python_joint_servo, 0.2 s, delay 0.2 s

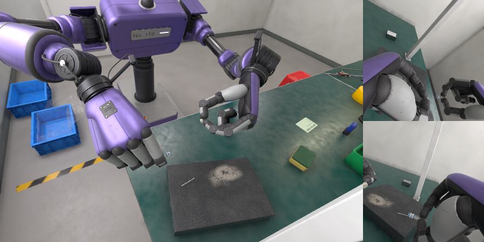R joints 139 50 -112 94 73 -36 65, 1042 -312 125, 31 36 -88, 95 -4 32, 0, tips 31 67 196, 33 95 197, 12 79 110, -18 76 97, -39 74 88. L joints 95 6 -38 67 73 -64 70, 1013 -146 190, -21 -92 -33, -95 12 28, 0, tips 29 -66 196, 32 -95 199, 12 -79 110, -18 -76 97, -39 -74 88. Torso joints 101. Camera 1315 -426 590, -59 39 -71, 47 88 9
right.servo_j([2.421, 0.867, -1.954, 1.642, 1.272, -0.634, 1.140])
right.gripper.move(0.000)
right.move_thumb(0.031, 0.067, 0.196)
right.move_index(0.033, 0.095, 0.197)
right.move_middle(0.012, 0.079, 0.110)
right.move_ring(-0.018, 0.076, 0.097)
right.move_little(-0.039, 0.074, 0.088)
left.servo_j([1.654, 0.108, -0.669, 1.169, 1.267, -1.124, 1.222])
left.gripper.move(0.000)
left.move_thumb(0.029, -0.066, 0.196)
left.move_index(0.032, -0.095, 0.199)
left.move_middle(0.012, -0.079, 0.110)
left.move_ring(-0.018, -0.076, 0.097)
left.move_little(-0.039, -0.074, 0.088)
torso.move(0.101)

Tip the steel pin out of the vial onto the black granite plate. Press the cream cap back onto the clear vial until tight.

right.servo_j([2.434, 0.950, -1.923, 1.762, 1.295, -0.702, 1.415])
right.move_thumb(0.032, 0.081, 0.190)
right.move_index(0.035, 0.080, 0.188)
right.move_little(-0.039, 0.074, 0.089)
left.servo_j([1.635, 0.053, -0.703, 1.167, 1.210, -1.075, 1.266])
left.move_thumb(0.030, -0.078, 0.191)
left.move_index(0.034, -0.084, 0.193)
left.move_little(-0.038, -0.073, 0.089)
torso.move(0.102)
